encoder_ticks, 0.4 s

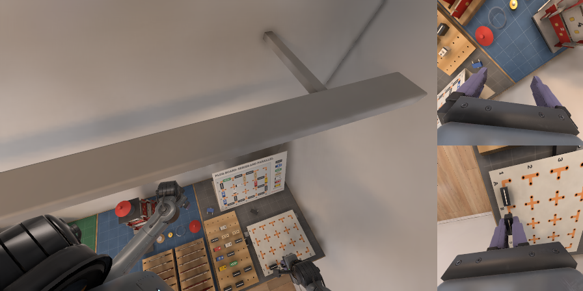R joints -17 16 1 92 -46 -67 88, 285 -298 83, 0 1 -100, 64 77 0, 15. L joints -30 0 -3 118 42 -88 -40, 240 280 188, 0 0 -100, 0 100 0, 94. Torso joints 786. Base. Camera 216 35 1020, 42 26 -87, 54 -84 0
1850,2233,2059,3089,1524,1282,3046,15,1708,2049,2013,3395,2531,1046,1596,94,786,0,0,2048

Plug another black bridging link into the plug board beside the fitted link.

1882,2257,2012,3014,1592,1332,3013,0,1709,2049,2013,3394,2531,1045,1596,94,786,0,0,2048
